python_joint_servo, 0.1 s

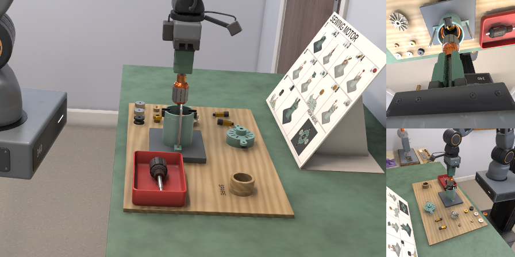R joints -14 12 112 0 56 7, 447 96 1001, 0 0 -100, 13 -99 0, 8. Torso joints 482. Base. Camera 505 -1205 1409, -2 92 -39, 99 5 8
arm.servo_j([-0.243, 0.206, 1.954, -0.002, 0.984, 0.114])
arm.gripper.move(0.008)
torso.move(0.482)
base.move(0.000, 0.000, 0.000)

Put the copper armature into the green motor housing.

arm.servo_j([-0.243, 0.233, 1.978, -0.002, 0.933, 0.114])
arm.gripper.move(0.000)
